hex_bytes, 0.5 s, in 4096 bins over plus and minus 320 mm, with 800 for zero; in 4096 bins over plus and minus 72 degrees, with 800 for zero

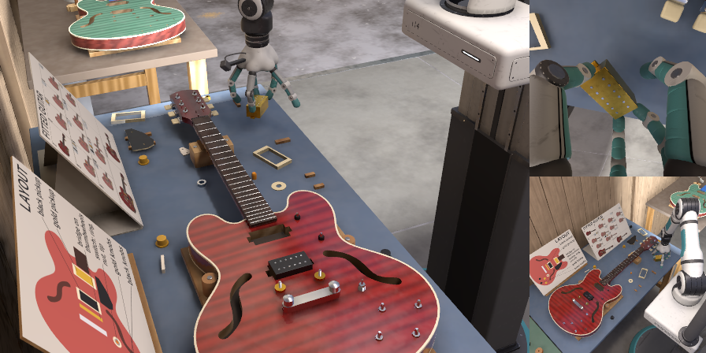R -36 719 1427, 0 100 1, 30 -1 95, 62, tips 0 -56 147, 53 -17 147, 16 26 150, -16 25 150, -111 -36 130. Base. Camera 802, -2 56 83, 100 3 0

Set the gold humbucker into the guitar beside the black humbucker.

70A4F772F80780D49BB51800800800800800800800800800800800800800800800800800800
